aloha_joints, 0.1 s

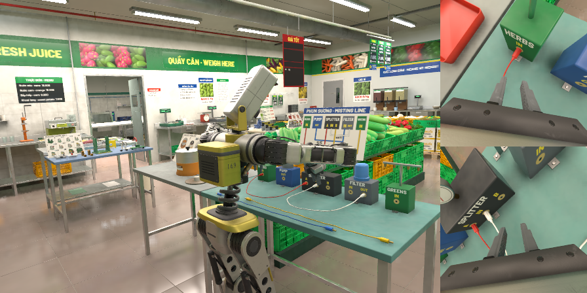R joints 81 29 -89 98 58 -74 99, 531 -69 109, 44 8 -89, -37 -89 -26, 30. L joints 104 54 -121 96 -115 69 -109, 530 370 108, 35 35 -87, 39 -90 -20, 30. Torso joints 450. Base. Camera -796 -972 552, 60 79 -15, 79 -61 -5
[1.811, 0.945, -2.111, 1.684, -2.009, 1.213, -1.910, 0.27, 1.411, 0.500, -1.555, 1.702, 1.012, -1.298, 1.719, 0.27, 0.450, 0.000, 0.000, 0.000]

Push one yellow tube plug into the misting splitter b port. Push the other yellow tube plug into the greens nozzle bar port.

[1.830, 0.952, -2.102, 1.812, -2.020, 1.326, -1.697, 0.27, 1.411, 0.634, -1.542, 1.844, 1.018, -1.379, 1.807, 0.27, 0.450, 0.000, 0.000, 0.000]
